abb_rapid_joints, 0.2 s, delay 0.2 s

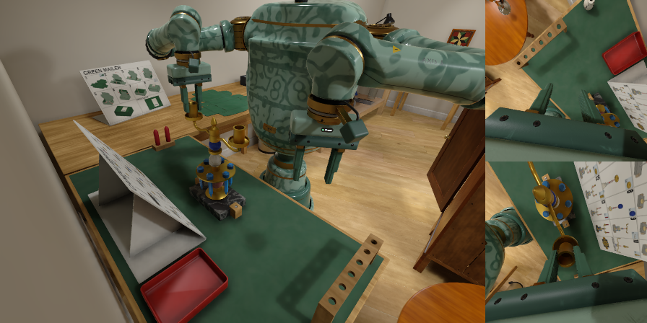R joints 87 31 -72 117 137 -133 -126, 395 -104 299, 0 0 -100, 98 -18 0, 29. L joints 90 69 -79 120 130 -118 -50, 402 318 282, 0 0 -100, 64 -77 0, 50. Torso joints 352. Base. Camera 756 485 546, -59 -60 -54, -73 69 3
T_ROB_R: MoveAbsJ [86.7,30.8,-72.3,116.8,137.4,-133.1,-126.1], vmax, fine, tool0;
T_ROB_R: g_MoveTo 28.8;
T_ROB_L: MoveAbsJ [89.9,68.9,-78.9,120.1,130.1,-117.6,-49.7], vmax, fine, tool0;
T_ROB_L: g_MoveTo 50.2;
Set_torso [351.8];
Set_base [0.0,0.0,0.0];

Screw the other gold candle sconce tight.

T_ROB_R: MoveAbsJ [95.7,32.5,-82.4,116.7,133.5,-119.3,-85.9], vmax, fine, tool0;
T_ROB_R: g_MoveTo 0.0;
T_ROB_L: MoveAbsJ [89.9,69.0,-78.9,120.1,130.1,-117.6,-49.8], vmax, fine, tool0;
Set_base [0.1,0.0,0.0];
